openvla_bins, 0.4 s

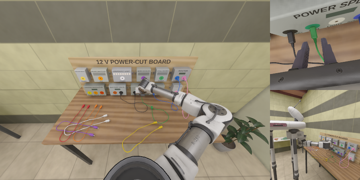R 58 34 796, -1 29 96, 100 -1 1, 27. Base. Camera 1436, 0 -76 -65

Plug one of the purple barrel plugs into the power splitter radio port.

128 142 112 128 128 128 63 128 128 128
